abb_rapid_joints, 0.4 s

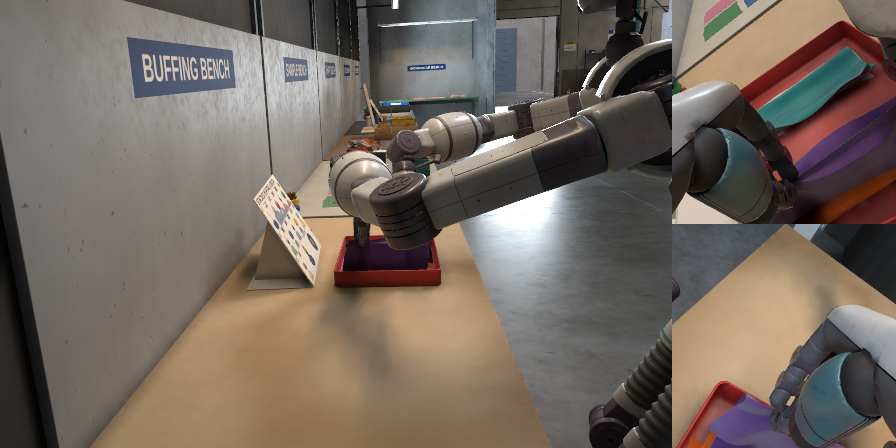R joints 92 63 -81 106 113 -68 -67, 588 -236 146, -1 -1 -100, -22 98 -1, 0, tips 22 51 151, 30 69 154, 6 67 153. L joints 90 14 -76 80 78 -59 -17, 732 -205 129, 1 0 -100, -21 98 0, 0, tips 21 -52 152, 30 -70 154, 6 -67 152. Torso joints 490. Base. Camera 272 1367 586, 31 -92 -24, -95 -31 -5
T_ROB_R: MoveAbsJ [92.2,62.6,-81.1,106.5,112.9,-67.9,-67.2], vmax, fine, tool0;
T_ROB_R: g_MoveTo 0.0;
T_ROB_R: Set_thumb [21.6,51.2,151.5];
T_ROB_R: Set_index [29.5,68.7,154.0];
T_ROB_R: Set_middle [5.6,66.7,152.6];
T_ROB_L: MoveAbsJ [90.2,13.7,-76.2,80.4,77.6,-58.7,-16.8], vmax, fine, tool0;
T_ROB_L: g_MoveTo 0.0;
T_ROB_L: Set_thumb [21.3,-51.8,151.6];
T_ROB_L: Set_index [29.7,-70.1,154.1];
T_ROB_L: Set_middle [5.7,-67.2,152.4];
Set_torso [490.0];
Set_base [0.0,0.0,0.0];

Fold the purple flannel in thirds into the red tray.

T_ROB_R: MoveAbsJ [91.0,61.5,-81.5,107.1,111.3,-66.1,-66.0], vmax, fine, tool0;
T_ROB_R: Set_thumb [23.5,63.7,146.7];
T_ROB_R: Set_index [29.1,59.4,150.6];
T_ROB_R: Set_middle [5.8,65.3,151.9];
T_ROB_L: MoveAbsJ [88.8,15.4,-76.4,81.7,77.2,-58.1,-17.4], vmax, fine, tool0;
T_ROB_L: Set_thumb [23.3,-64.3,147.0];
T_ROB_L: Set_index [29.0,-61.1,150.5];
T_ROB_L: Set_middle [6.0,-66.4,151.6];
